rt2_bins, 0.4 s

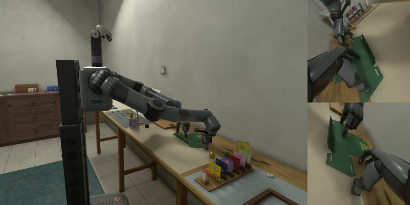R 694 -204 3, 4 6 -100, 41 91 7, 31, tips 17 14 109, 27 79 111, 6 44 75, -13 40 67. L 619 -3 16, 1 -1 -100, -33 95 -1, 60, tips 17 6 123, 28 -98 125, 6 -44 74, -13 -40 65. Base. Camera 110 -1161 518, 24 95 -21, 97 -24 2

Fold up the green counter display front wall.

0 125 141 128 128 128 128 172 128 128 128 128 128 128 128 128 128 128 128 128 128 128 128 128 128 128 99 128 128 128 128 128 128 128 128 128 128 128 128 128 128 128
